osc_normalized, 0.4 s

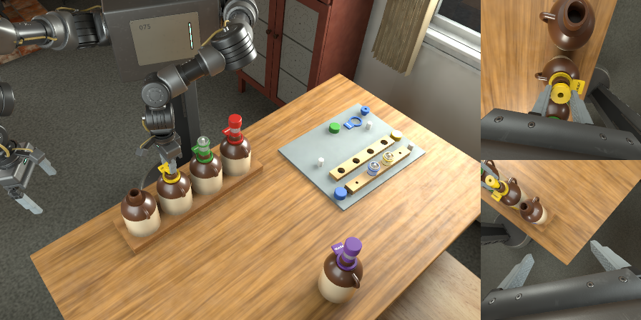R 602 -394 389, 6 25 -97, 97 -26 0, 110. L 472 -77 235, 0 -1 -100, -93 -37 0, 36. Base. Camera 1334 -84 1234, -63 17 -76, 26 96 0

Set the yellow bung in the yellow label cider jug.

[0.000, 0.000, 0.000, 0.000, 0.000, 0.000, -1.00, 0.001, -0.005, -0.066, 0.000, 0.000, 0.000, 0.47, 0.000, 0.000, 0.000]
